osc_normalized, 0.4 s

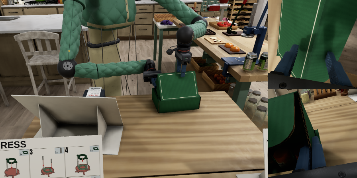R 665 -98 897, 87 -45 -19, -46 -89 0, 2. L 736 14 978, -2 1 -100, -89 45 3, 52. Base. Camera 1410 -792 1449, -71 51 -49, 59 81 -2

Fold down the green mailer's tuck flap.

[-0.091, 0.049, -0.011, 0.000, 0.000, 0.000, 0.56, 0.020, -0.015, -0.054, 0.013, 0.013, -0.006, 0.05, 0.000, 0.000, 0.001]
